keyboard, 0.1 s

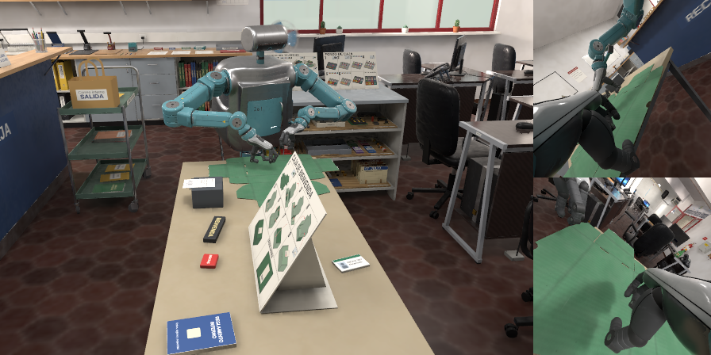R -16 683 1768, 0 100 0, 99 0 -12, 28, tips 16 17 106, 16 77 107, 6 44 74. L 87 687 1965, -21 93 -31, 52 37 77, 27, tips 16 -18 107, 16 -77 107, 6 -44 74. Base. Camera 715, 0 39 92, 100 0 0

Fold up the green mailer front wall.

R> f11
